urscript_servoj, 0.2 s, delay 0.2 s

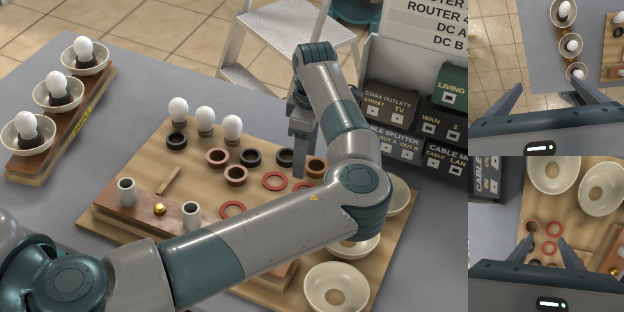R joints 91 44 -88 80 -89 93 -57, 693 -341 940, -1 0 -100, -100 -5 1, 66. L joints -28 135 36 90 128 -89 25, 564 410 1205, 0 0 -100, 0 -100 0, 128. Torso joints 668. Base. Camera -264 -633 1917, 65 31 -70, 43 -90 -1
servoj([1.5818, 0.7695, -1.5396, 1.3983, -1.5602, 1.6167, -0.9952]) # right
rq_move(123) # right
servoj([-0.4907, 2.3560, 0.6340, 1.5763, 2.2424, -1.5544, 0.4372]) # left
rq_move(0) # left
set_torso([0.668])
set_base([0.000, 0.000, 0.0000])

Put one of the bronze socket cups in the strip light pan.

servoj([1.5671, 0.6862, -1.5365, 1.1762, -1.5829, 1.6012, -1.8553]) # right
set_base([0.000, 0.000, 0.0004])
